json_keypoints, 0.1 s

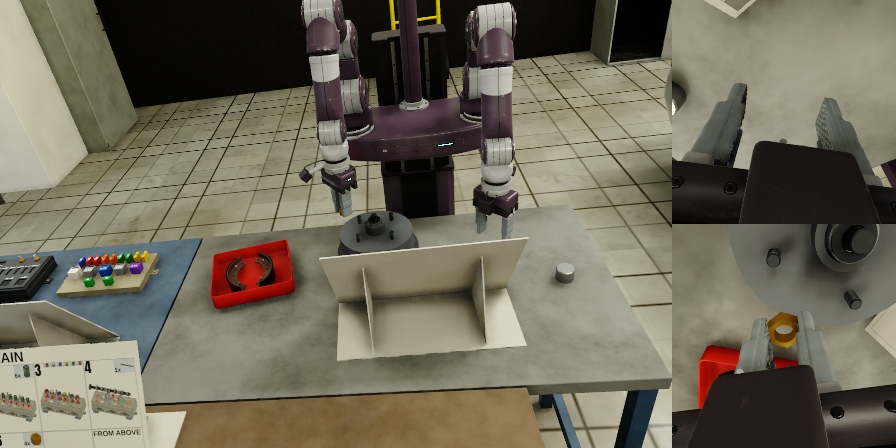R 313 -219 1033, 1 -1 -100, 79 61 0, 23. L 411 156 985, 0 -2 -100, -70 -72 1, 60. Base. Camera 1498 -62 1773, -83 -13 -55, -6 99 -15
{"right": {"points": [312.0, -218.2, 1152.5, 295.9, -232.5, 1032.5, 329.9, -206.2, 1032.5]}, "left": {"points": [411.0, 157.4, 1104.9, 382.6, 127.0, 985.5, 438.4, 184.2, 984.4]}, "base": [0.0, 0.0, 0.000]}

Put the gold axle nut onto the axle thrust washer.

{"right": {"points": [319.3, -187.1, 1165.8, 312.0, -193.2, 1045.8, 327.9, -181.0, 1045.9]}, "left": {"points": [426.1, 209.0, 1090.1, 398.2, 180.1, 970.2, 454.4, 236.8, 970.0]}, "base": [0.0, 0.1, 0.000]}
